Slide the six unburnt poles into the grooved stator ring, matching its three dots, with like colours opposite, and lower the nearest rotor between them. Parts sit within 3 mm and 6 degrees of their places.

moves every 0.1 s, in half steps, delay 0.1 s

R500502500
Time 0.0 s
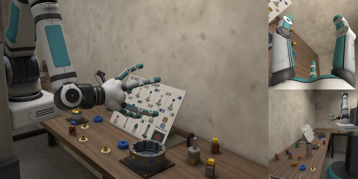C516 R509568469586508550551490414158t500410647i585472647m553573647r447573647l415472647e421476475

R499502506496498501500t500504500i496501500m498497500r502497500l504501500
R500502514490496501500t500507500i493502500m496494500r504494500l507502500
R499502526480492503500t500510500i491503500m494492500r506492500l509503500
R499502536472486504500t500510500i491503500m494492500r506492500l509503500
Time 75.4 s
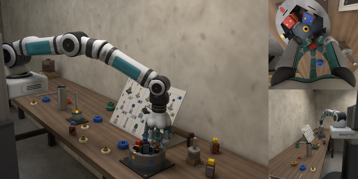C516 R528635509501600500593499463023t500479646i520493646m511515646r488516646l481493646e439539547

R498456512499504496500t500496500i503499500m503504500r497504500l496499500
R495450525497506494500r497504500
R493452537496512488500t500498500m502503501
R491454552495522480500i501500500l499500500
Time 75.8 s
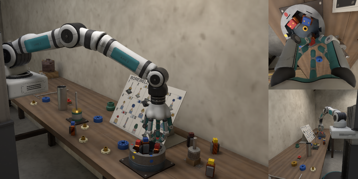C516 R528626514507600498590493458032t500475646i523492646m514519646r485520646l477492646e436525551

R488456560496532472500l499500500
R486456566498538466500
R485456569501544462500
R483456573507548463500
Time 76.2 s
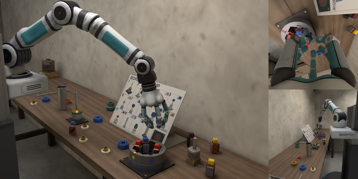C516 R526616527529595491572472436034t500475646i524492646m515520647r485520646l476492646e426503560

R484454575514550466500
R486452578523552473500
R489450582528554480500
R489448584531554492500
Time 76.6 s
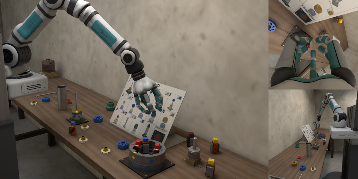C516 R524605544544589490535472411034t500475646i524492646m515520647r485520646l476492646e416490569

R489448584534552500500
R490450580534552512500
R492454576531552522500
R495456571526548531500
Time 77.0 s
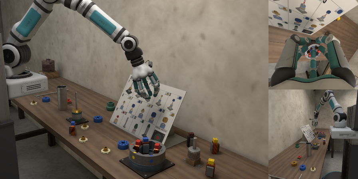C516 R522594561535593495499495400034t500475646i524492646m515520647r485520646l476492646e411486575

R495458567521546536500
R494462563515542536500
R494466561510536533500
R495470555507526525500
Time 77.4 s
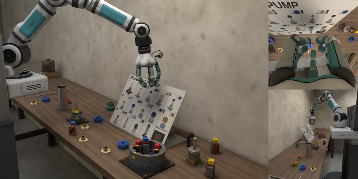C516 R520586575510599499468502405034t500475646i524492646m515520647r485520646l476492646e417491579

R494476547505518520500
R495486537502512512500
R497496525501506506500
R498500512
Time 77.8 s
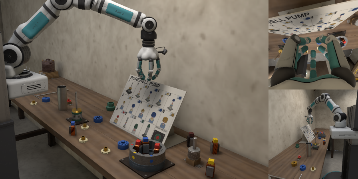C516 R519582584500600500459500409034t500475646i524492646m515520647r485520646l476492646e420493582

hold
R498500498500500500500
R498502498
hold
B499496500
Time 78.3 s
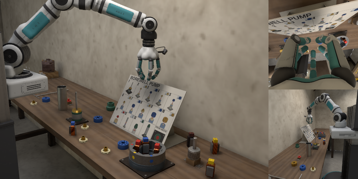C516 R519582584500600500459500409034t500475646i524492646m515520647r485520646l476492646e421493582

B497490500
B496483500
B494476499
B493470499
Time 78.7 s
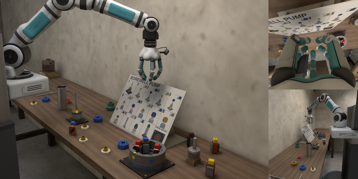C516 R522582580500600500459500409034t500475646i524492646m515520647r485520646l476492646e423493579

B491464499
B490459499
B488454499
B488450499
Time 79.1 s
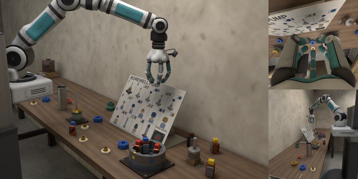C516 R532582563500600500459500409034t500475646i524492646m515520647r485520646l476492646e434493562

B487447499
B486444499
B485442499
B485441499
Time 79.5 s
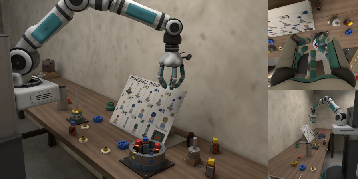C516 R546582542500600500458500409034t500475646i524492646m515520647r485520646l476492646e447493541

B486441499
B486441499
B486442499
B486445499
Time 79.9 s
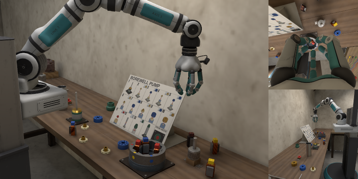C516 R560582520500600500458500409034t500475646i524492646m515520647r485520646l476492646e462493519

B486448499
B487451499
B489455499
B491460499
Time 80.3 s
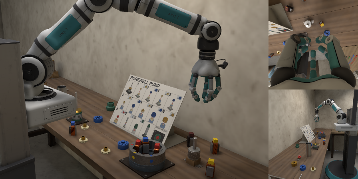C516 R572582501500600501458501409034t500475646i524492646m515520647r485520646l476492646e473493500

B492466499
B493472499
B494478500
B496485500
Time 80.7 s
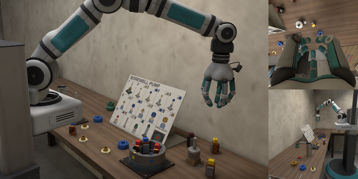C516 R579582489500600501458501409034t500475646i524492646m515520647r485520646l476492646e480493489

B498492500
hold
hold
hold
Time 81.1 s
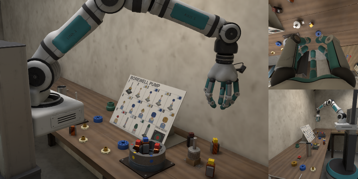C516 R580582488500600501458500409034t500475646i524492646m515520647r485520646l476492646e481493488

hold
hold
R498520500
R498544500
R498566500
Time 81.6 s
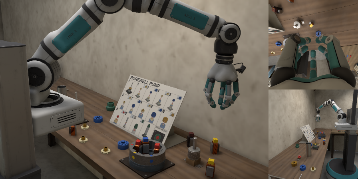C516 R580585488500600500458500409034t500475646i524492646m515520647r485520646l476492646e482494488

R498578500
R498584500
R500584498
R498586498
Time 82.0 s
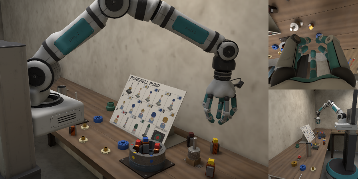C516 R580601488500600500458500409034t500475646i524492646m515520647r485520646l476492646e487499488

R498586500
R498584500
R498580500
R498564498
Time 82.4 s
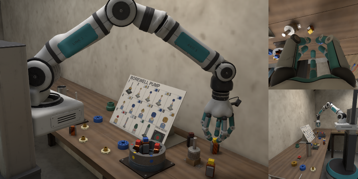C516 R580619488500600500458500409034t500475646i524492646m515520647r485520646l476492646e492506488

R498546500
R500524500
hold
hold
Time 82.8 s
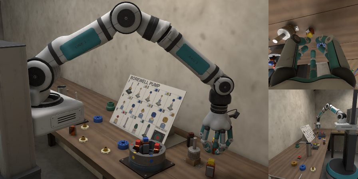C516 R580627488500600500458500409034t500475646i524492646m515520647r485520646l476492646e495509488

hold
R498514512500498500500
R497530525500496500500
R497550523500496500500
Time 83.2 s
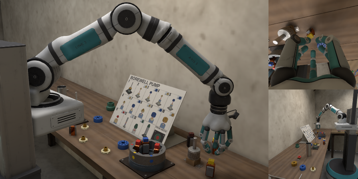C516 R580630490500600500459500409034t500475646i524492646m515520647r485520646l476492646e495511489

R497560510t500501500i499500500m499499500r501500500l501501500
R496558502500498500500t500505500i495501500m497496500r503497500l505502500
R498544500t500508500i492503500m495493500r505494500l508503500
R498524500t500505500i495502500m497496500r506492500l505501500
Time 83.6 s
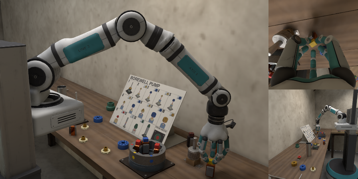C516 R579641492499600500460500408026t500480647i520493647m512517647r487518646l480494647e499517490

R500508500t500505500i495502500m497495500r503496500l505502500
Rt500502500i499500500m499498500l502501500
Rt500503498i495502497m497496497r502497497l505502497
Rt500506496i490503494m494492494r505492494l510503494
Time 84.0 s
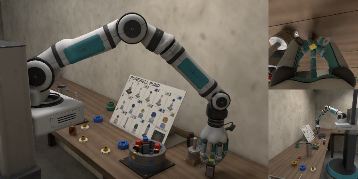C516 R579642492500600500460500408019t500483647i518495647m510514647r490514646l483495647e499517490

R498500500t500505497i491503495m495493495r504493496l509502495
R498486500i492502496m497494497r503495497
R500470500
R500458500t500505497i491502495m497493496r503494496l509502495
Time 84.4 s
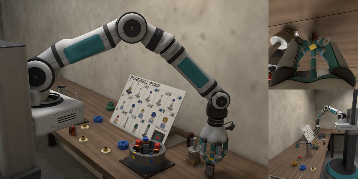C516 R579640492500600500460500408017t500483646i517495646m509513646r491514645l483495646e498516490

R500454500t500506497i490502495r503493496l510502495
R498468500i489503494m496492495r503492496l511503494
Rt500507496m496491495l512503493
R498500498
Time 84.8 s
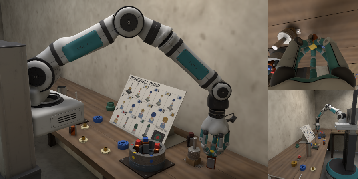C516 R580633492500600500460500408016t500483646i517495646m508513645r491513645l483495646e496512490

Rm497492496
Rl512503494
hold
R492488501499496496500
R482466504499488492500
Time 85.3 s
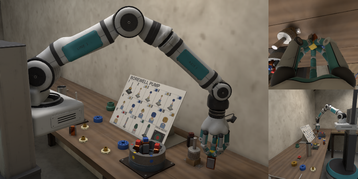C516 R580633492500600500461500408016t500483646i517495646m508513645r491513645l484495646e496511490

R471450506498478486500
R465448507499466480500
R460454505497456476500
R460458505493450475500
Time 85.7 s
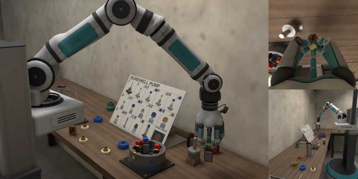C516 R574624493512599501480503402016t500483646i517495646m508513645r491513645l484495646e485497490

R459464507491448475500i488503493m498491495r502492496l512503493
R457468508488446473500
R453472508487444476500
R451474508483444478500
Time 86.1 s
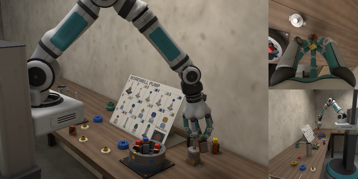C516 R566616495531595501519495402016t500483646i517495646m509513645r491513645l484495646e471485490

R451478510479444481500
R449482511478444485500
R445484511477442491500t500508496i488503494m498492496r501493497l513503493
R445486509475442495500
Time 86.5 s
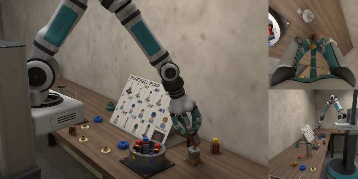C516 R555611497542591503555477420016t500483646i517495646m509513645r491513645l484495646e460478491

R445490511475442497500
R445494511476442501500
R445496511476442503500
R445498511476442505500
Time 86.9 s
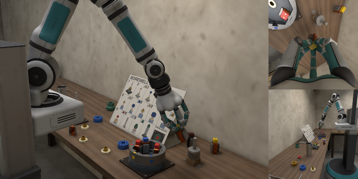C516 R544609499541591504582465455016t500483646i517495646m509513645r491513645l484495646e451475491

R445500511477444509500
R447502511478444515500
R451502510478444519500m499491496
R451502510481444523500
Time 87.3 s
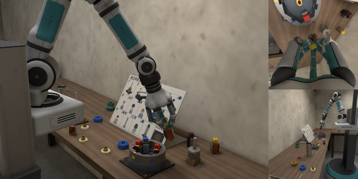C516 R532609502532595504595468499016t500483646i517495646m509513645r491513645l484495646e446473491

R453502510483444524500
R451504510485446526500
R451508510487450526500
R449508513491454525500
